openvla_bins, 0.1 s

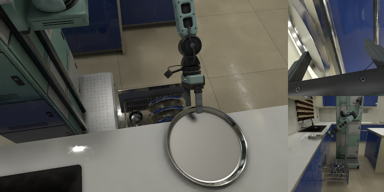R 187 40 782, 11 98 18, -11 -16 98, 106. Camera 1437, 2 -48 -88

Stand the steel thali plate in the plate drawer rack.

129 132 123 119 130 127 153
